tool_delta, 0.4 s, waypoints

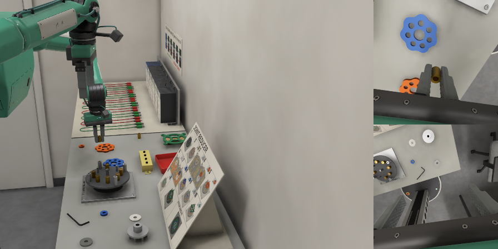R -268 333 1112, 0 100 0, 6 0 -100, 110. L -366 730 1669, 0 100 0, -93 0 -38, 15. Base. Camera 843, 0 37 93, 100 -1 0

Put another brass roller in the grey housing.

R500501500500500500500 L661541502500500507486 B500500500
